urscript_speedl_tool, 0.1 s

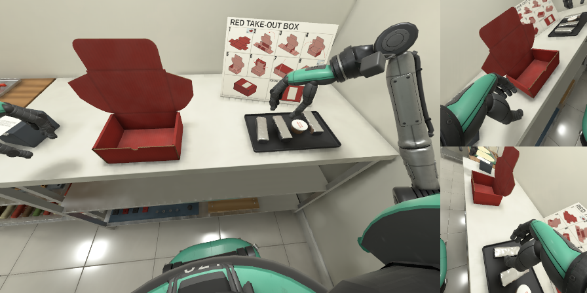R 186 276 345, -17 98 -9, -81 -9 57, 40, tips 15 19 124, 21 74 125, 4 74 126, -12 75 121, -27 77 109. L -410 277 215, 23 97 2, -39 11 -91, 41, tips 14 -19 125, 21 -75 126, 4 -75 125, -12 -75 122, -28 -76 109. Base. Head -11 46. Camera 429, 2 79 61, 100 -2 0

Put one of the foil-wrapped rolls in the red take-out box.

speedl(in_tool([-0.009, 0.003, 0.008, 0.03, -0.10, -0.09]), a=5) # right
rq_move(147) # right
set_thumb([0.000, 0.000, 0.000]) # right
set_index([0.000, 0.000, 0.000]) # right
set_middle([0.000, 0.000, 0.000]) # right
set_ring([0.000, 0.000, 0.000]) # right
set_little([0.000, 0.000, 0.000]) # right
speedl(in_tool([0.000, 0.000, 0.000, 0.00, 0.00, 0.00]), a=5) # left
rq_move(147) # left
set_thumb([0.000, 0.000, 0.000]) # left
set_index([0.000, 0.000, 0.000]) # left
set_middle([0.000, 0.000, 0.000]) # left
set_ring([0.000, 0.000, 0.000]) # left
set_little([0.000, 0.000, 0.000]) # left
set_base([0.000, 0.000, 0.00])
set_head([0.00, 0.00])
